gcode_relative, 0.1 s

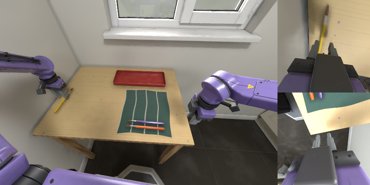R 379 -203 105, 0 0 -100, 100 4 0, 24. L 464 525 56, -1 11 -99, 4 -99 -11, 36. Base. Camera 128 10 535, 66 9 -75, 13 -99 0

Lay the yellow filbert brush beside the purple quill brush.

T2 G91 G1 X1.7 Y2.3 Z-7.0 A0.5 B0.1 C-0.5 S35.8
